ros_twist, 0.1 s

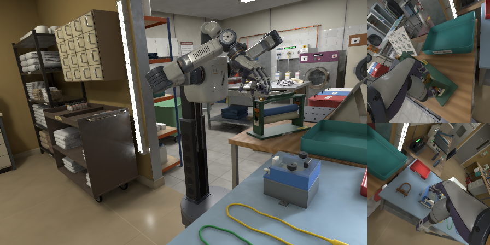R 518 -339 325, 0 0 -100, 100 0 0, 96, tips 15 -12 123, 21 106 124, 4 106 125, -13 107 122, -28 104 102. L 407 -36 236, 0 0 -100, -77 -64 0, 27, tips 15 -18 124, 14 -78 126, 7 -43 74, -10 -40 66, -22 -39 59. Base. Camera 912 -1178 444, -66 70 -26, 74 67 -8

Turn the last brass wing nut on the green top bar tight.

right_twist: {linear: {x: 0.000, y: 0.000, z: 0.000}, angular: {x: 0.00, y: 0.00, z: 0.00}}
right_gripper: {position: 0.096}
right_thumb: {thumb_x: 0.000, thumb_y: 0.000, thumb_z: 0.000}
right_index: {index_x: 0.000, index_y: 0.000, index_z: 0.000}
right_middle: {middle_x: 0.000, middle_y: 0.000, middle_z: 0.000}
right_ring: {ring_x: 0.000, ring_y: 0.000, ring_z: 0.000}
right_little: {little_x: 0.000, little_y: 0.000, little_z: 0.000}
left_twist: {linear: {x: -0.100, y: -0.005, z: 0.002}, angular: {x: 0.00, y: 0.00, z: 0.00}}
left_gripper: {position: 0.026}
left_thumb: {thumb_x: 0.000, thumb_y: 0.000, thumb_z: 0.000}
left_index: {index_x: 0.000, index_y: 0.000, index_z: 0.000}
left_middle: {middle_x: 0.000, middle_y: 0.000, middle_z: 0.000}
left_ring: {ring_x: 0.000, ring_y: 0.000, ring_z: 0.000}
left_little: {little_x: 0.000, little_y: 0.000, little_z: 0.000}
cmd_vel: {linear: {x: 0.000, y: 0.000}, angular: {z: 0.00}}
